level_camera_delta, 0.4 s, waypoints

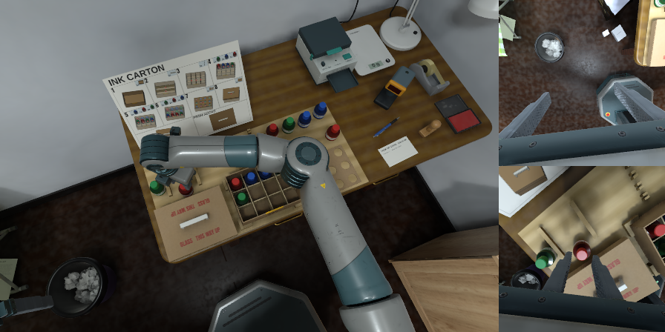R -205 882 247, 0 100 0, 92 0 -39, 40. L -490 694 -106, 0 100 0, 88 0 48, 128. Base. Camera 993, 1 95 32, 100 -1 0

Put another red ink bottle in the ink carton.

R500536499500500500500 L500500500 B500500500
